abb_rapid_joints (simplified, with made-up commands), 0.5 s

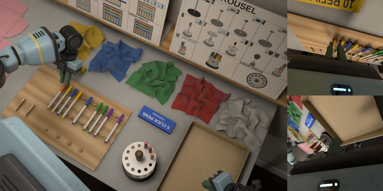R joints 122 31 -79 63 -66 89 -141, 625 -159 170, -10 51 -86, -11 -86 -50, 0. L joints 131 59 -118 65 116 -103 25, 467 503 51, -47 -19 -86, 39 -92 -2, 14. Torso joints 353. Base. Camera 380 -150 1163, 25 33 -91, 80 -60 0
T_ROB_R: MoveAbsJ [121.6,30.9,-78.8,63.0,-65.7,89.0,-141.3], v10, fine, tool0;
T_ROB_R: g_MoveTo 0.0;
T_ROB_L: MoveAbsJ [131.2,59.2,-118.5,64.7,115.6,-102.8,25.4], v10, fine, tool0;
T_ROB_L: g_MoveTo 13.8;
Set_torso [353.0];
Set_base [0.0,0.0,0.0];

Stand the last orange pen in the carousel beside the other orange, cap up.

T_ROB_R: g_MoveTo 0.3;
T_ROB_L: MoveAbsJ [127.7,58.2,-118.0,62.8,115.5,-100.3,24.1], v60, fine, tool0;
Set_base [-0.2,-0.1,0.0];
